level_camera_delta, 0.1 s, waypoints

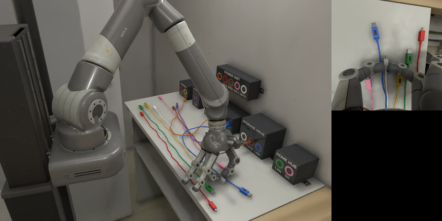R 190 635 699, 10 94 -34, -89 -7 -44, 5, tips 0 -17 158, 30 120 161, 0 11 160, -30 125 157. Camera 648, 0 47 88, 100 0 0

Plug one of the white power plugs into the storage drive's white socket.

R500496494500500500495t500504497i500504496m500492495r500502498
